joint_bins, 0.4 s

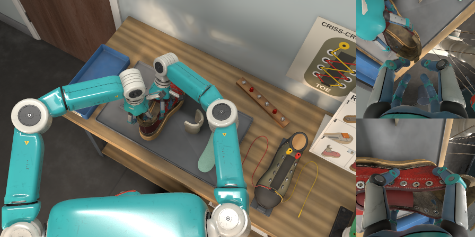R joints 88 25 -84 49 118 -87 -63, 529 -84 112, -31 21 -93, -15 95 27, 93, tips 0 -50 124, 52 0 123, 0 56 124, -62 0 125. L joints 109 23 -85 78 -70 84 -49, 448 -23 228, 0 0 -100, -56 -83 0, 34, tips 0 24 123, 24 0 123, 0 -24 123, -24 0 123. Torso joints 429. Base. Camera -79 -115 1343, 41 -4 -91, -6 -100 1

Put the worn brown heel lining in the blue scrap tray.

128 128 128 128 128 128 128 159 128 128 128 128 128 128 128 128 128 128 128 128 121 126 125 131 123 120 130 68 128 128 128 128 128 128 128 128 128 128 128 128 128 128 128 128
